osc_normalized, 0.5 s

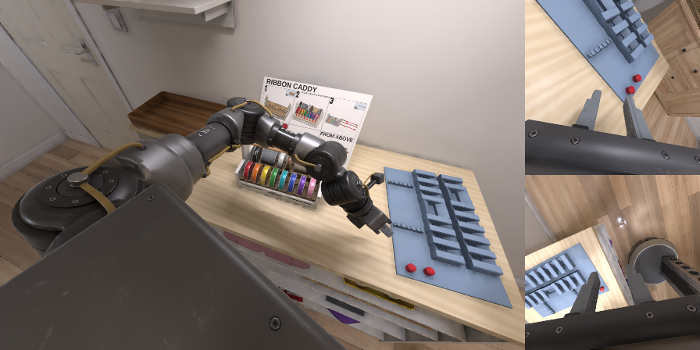R 438 -421 322, 0 0 -100, -99 -16 0, 40. L 514 -53 105, 35 -65 -68, -55 -73 41, 35. Base. Head 40 50. Camera 109 49 626, 49 41 -77, 64 -77 0

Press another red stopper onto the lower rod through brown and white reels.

[0.000, 0.000, 0.000, 0.000, 0.000, 0.000, 0.28, 0.059, -0.709, -0.197, 0.290, -0.365, -0.276, 0.37, 0.000, 0.000, 0.000, 0.000, 0.000]
